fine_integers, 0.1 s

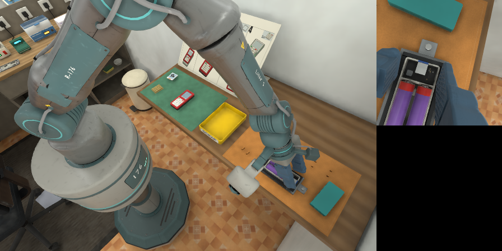R 666 37 38, 43 -25 -87, -49 -87 0, 46. Base. Camera 485 -205 627, -24 53 -81, 96 25 -11
66647,3741,3779,28198,-7391,7424,4553,0,0,0

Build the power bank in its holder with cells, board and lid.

67059,3993,3962,28209,-7402,7419,4502,-3,-2,0
